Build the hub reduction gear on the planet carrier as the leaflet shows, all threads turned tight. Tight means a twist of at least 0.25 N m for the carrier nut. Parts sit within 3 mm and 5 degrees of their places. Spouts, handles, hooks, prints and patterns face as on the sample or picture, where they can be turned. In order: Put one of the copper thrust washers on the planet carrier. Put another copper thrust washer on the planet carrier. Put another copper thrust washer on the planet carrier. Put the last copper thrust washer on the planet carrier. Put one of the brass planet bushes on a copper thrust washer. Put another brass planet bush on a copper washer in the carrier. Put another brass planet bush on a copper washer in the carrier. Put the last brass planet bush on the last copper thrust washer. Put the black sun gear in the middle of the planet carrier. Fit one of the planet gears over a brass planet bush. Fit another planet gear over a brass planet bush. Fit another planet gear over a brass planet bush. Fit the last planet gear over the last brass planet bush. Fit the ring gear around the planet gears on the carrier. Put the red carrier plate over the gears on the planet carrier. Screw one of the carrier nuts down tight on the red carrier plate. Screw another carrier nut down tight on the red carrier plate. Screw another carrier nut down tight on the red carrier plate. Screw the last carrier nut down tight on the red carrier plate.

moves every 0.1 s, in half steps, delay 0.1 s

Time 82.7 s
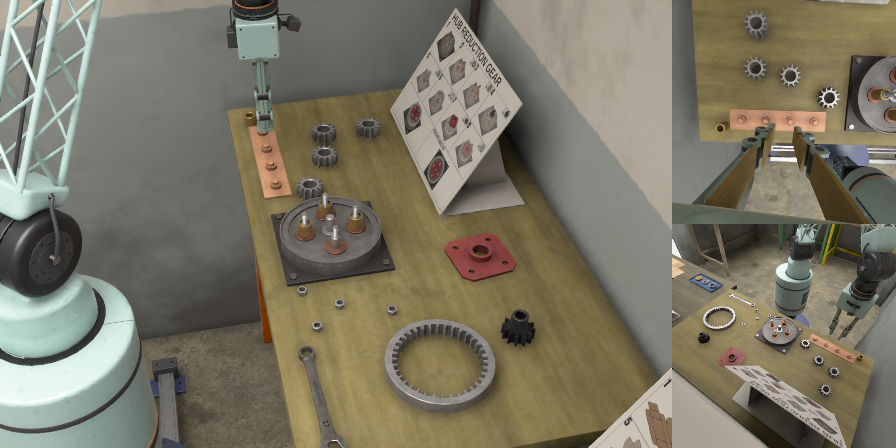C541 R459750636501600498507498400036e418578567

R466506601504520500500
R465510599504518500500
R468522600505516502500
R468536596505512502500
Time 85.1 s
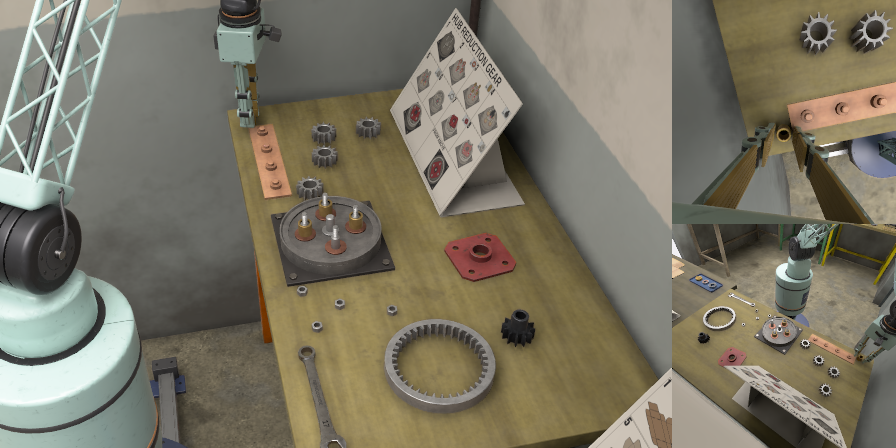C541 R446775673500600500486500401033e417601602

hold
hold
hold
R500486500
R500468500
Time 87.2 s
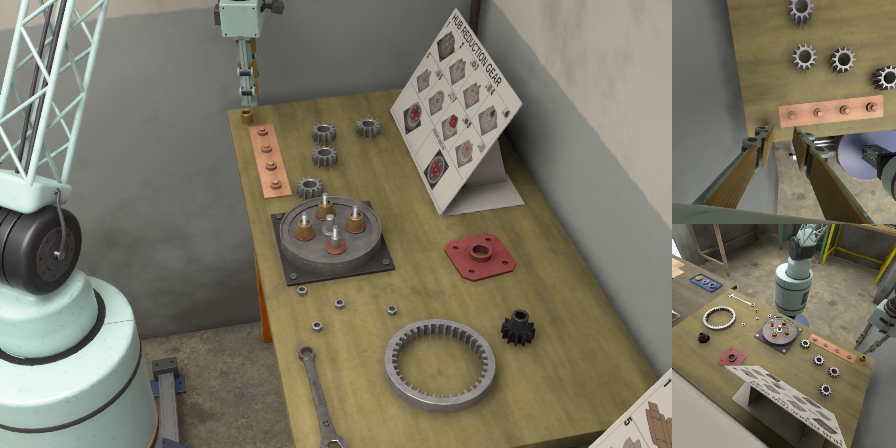C541 R448758669500600499498499400036e415590589

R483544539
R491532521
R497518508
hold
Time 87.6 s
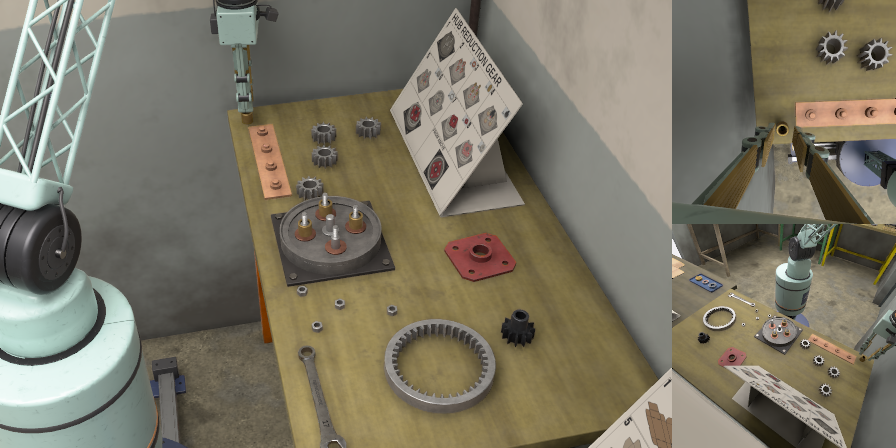C541 R444766676500600498503498400036e414598600

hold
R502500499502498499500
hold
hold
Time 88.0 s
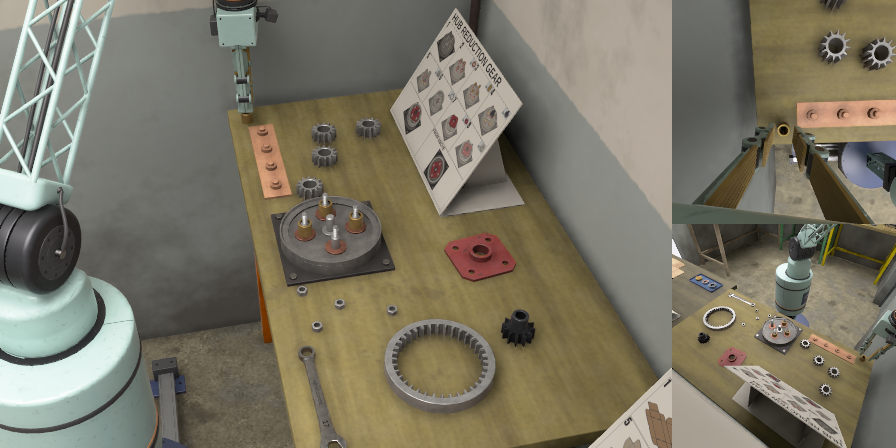C541 R444766676500600500504500400036e414598600

R498514501
R498528501
R498532501
R500526500
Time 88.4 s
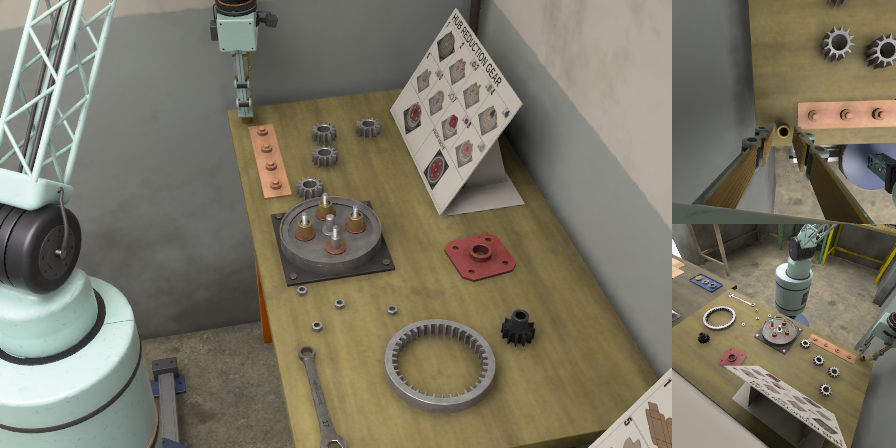C541 R444770677500600500504500400036e415599601

R500520500
R500514500
R500506500
hold
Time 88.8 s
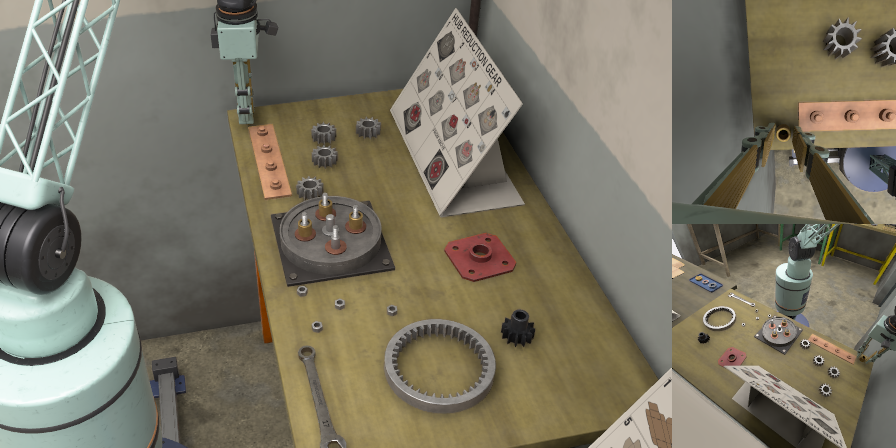C541 R444774676500600500504500400036e416602603

hold
hold
R501500502500500500487
hold
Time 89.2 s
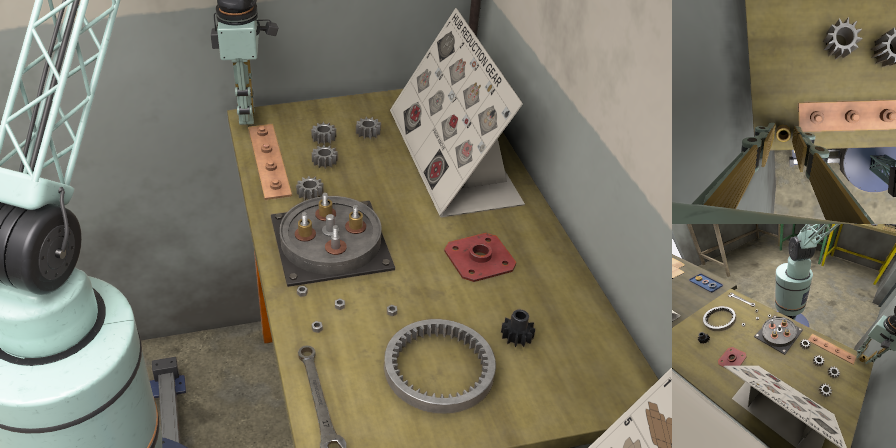C541 R444774676500600500504500400036e416602603

R500500500
hold
hold
hold
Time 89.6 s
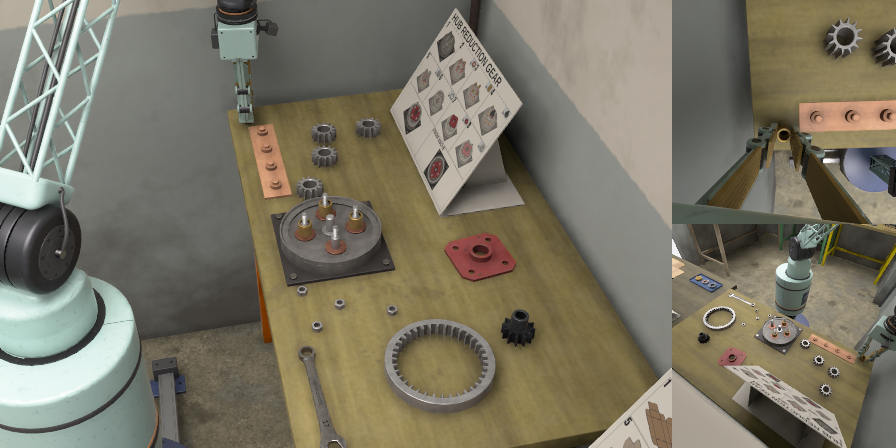C541 R444774677500600500504500400026e416602604

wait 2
R500486500
R500470500
R500444500
R501426497
R507414480
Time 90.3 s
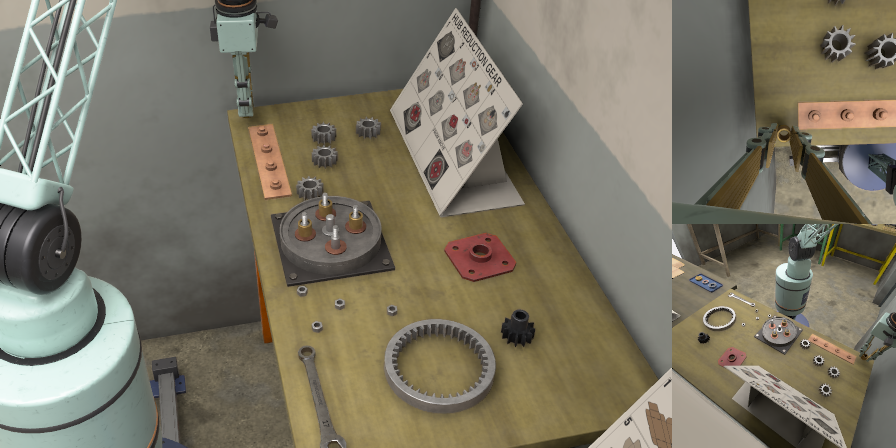C541 R444768677500600500504500400026e414598600

R517418461
R529436435
R537460417
R540480408
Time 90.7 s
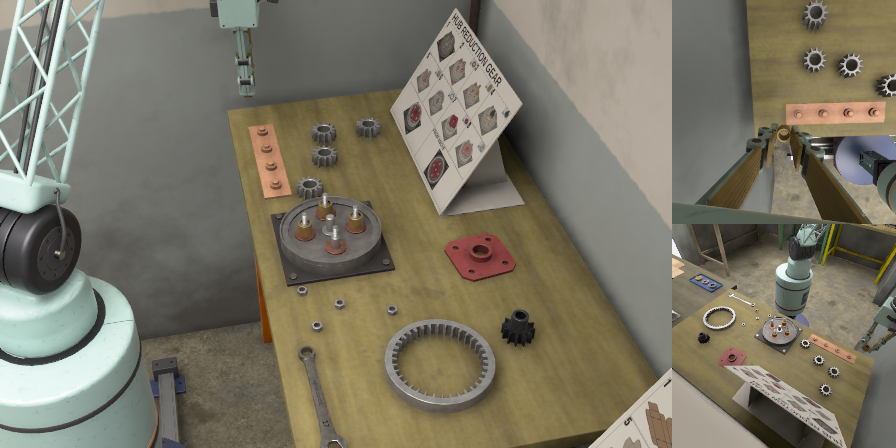C541 R448751668500600501504501400026e413588587

R541490405
R542496403
R544500402
R542500403
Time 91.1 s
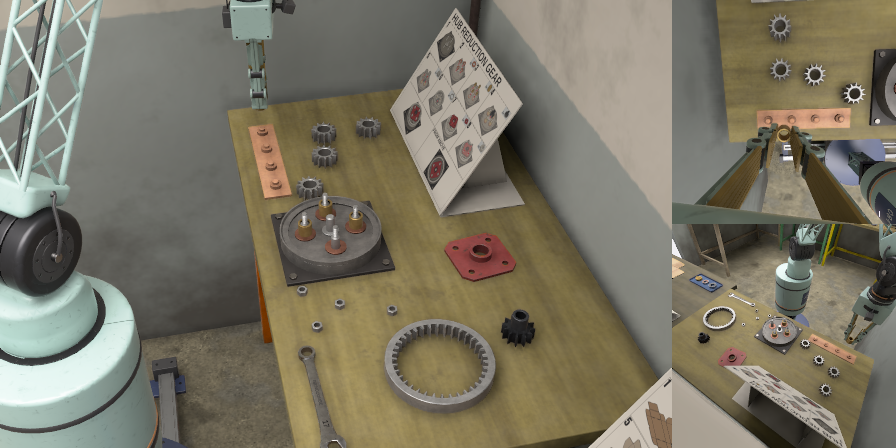C541 R457748648500600502504502400026e416580573

R542500403
R541500401
R544502402
R543502404
